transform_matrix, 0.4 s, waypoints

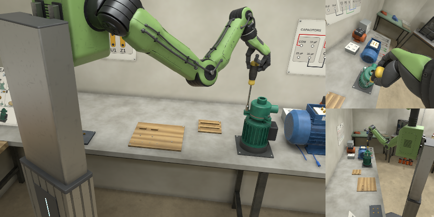R 607 -397 385, 10 16 -98, 41 -91 -11, 26, tips 15 26 124, 24 67 125, 6 67 124, -10 41 57. Base. Camera -530 -760 767, 72 52 -46, 60 -80 2
matrix: 0.907 0.411 0.097 0.607 0.393 -0.906 0.160 -0.397 0.153 -0.107 -0.982 0.385; gripper: 0.026; thumb: 0.015 0.026 0.124; index: 0.024 0.067 0.125; middle: 0.006 0.067 0.124; ring: -0.010 0.041 0.057
base: 0.000 0.000 0.000

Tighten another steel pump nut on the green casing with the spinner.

matrix: 0.800 0.105 0.591 0.606 0.029 -0.990 0.137 -0.397 0.599 -0.092 -0.795 0.384; gripper: 0.011; thumb: 0.017 0.046 0.119; index: 0.022 0.056 0.122; middle: 0.006 0.059 0.122
